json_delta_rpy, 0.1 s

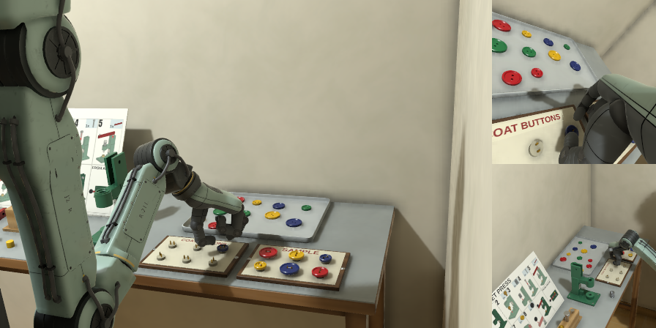R 479 64 29, 1 0 -100, 89 -45 1, 13, tips 23 33 129, 24 77 130, 8 53 77, -14 51 68. Base. Camera -280 -696 568, 71 63 -32, 64 -76 -7

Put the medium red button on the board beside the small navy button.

{"arm": {"position": {"x": 7.9, "y": 9.2, "z": 3.3}, "rotation": {"roll": -1.2, "pitch": 0.6, "yaw": -0.9}, "grip": 0.20, "thumb": {"thumb_x": 0.0, "thumb_y": -1.5, "thumb_z": 0.0}, "index": {"index_x": -0.1, "index_y": 1.8, "index_z": 0.0}, "middle": {"middle_x": 0.0, "middle_y": 0.0, "middle_z": 1.3}, "ring": {"ring_x": 0.5, "ring_y": -0.6, "ring_z": 2.1}}}
